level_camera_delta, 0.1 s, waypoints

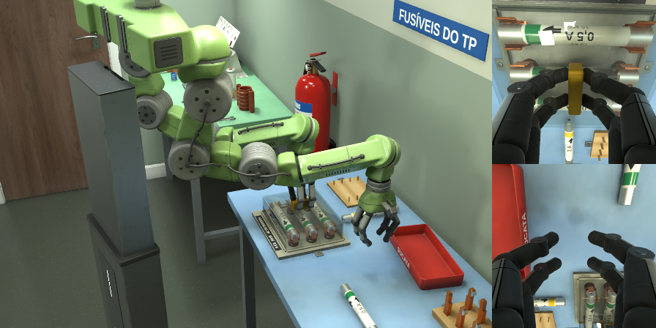R 313 902 1294, 0 100 1, -96 0 -29, 34, tips 18 -25 146, 18 25 147, -18 25 147, -18 -25 147. L 139 938 1525, 0 100 0, -29 0 96, 8, tips 18 14 145, 18 -11 145, -18 -11 145, -18 14 145. Base. Camera 1029, -2 46 89, 100 3 0

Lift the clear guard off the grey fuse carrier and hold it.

R500500500500501500499t500500500i500500500m500500500r500500500 L501498499500499499492t500460471i500551452m500551452r500448454 B500500500
